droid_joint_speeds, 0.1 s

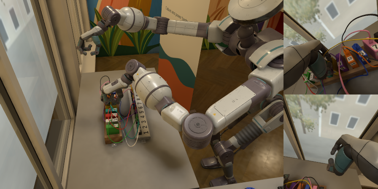R joints 113 42 -61 85 62 -70 55, 940 -194 299, 12 35 -93, 98 -16 7, 7, tips 24 39 133, 26 78 135, 9 54 93. L joints 103 27 -74 99 30 -91 69, 841 20 100, 12 12 -99, -98 -12 -14, 0, tips 22 -47 132, 28 -66 136, 9 -56 78. Torso joints 370. Base. Camera 811 942 880, -12 -78 -61, -99 15 0

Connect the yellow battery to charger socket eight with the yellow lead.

[0.00, 0.00, 0.00, 0.00, 0.00, 0.00, 0.00, 0.94, 0.000, 0.000, 0.000, 0.000, 0.000, 0.000, 0.000, 0.000, 0.000, -0.03, 0.00, -0.01, -0.01, -0.02, 0.02, 0.01, 1.00, 0.000, 0.000, 0.000, 0.000, 0.000, 0.000, 0.000, 0.000, 0.000, 0.000, 0.000, 0.000, 0.00]
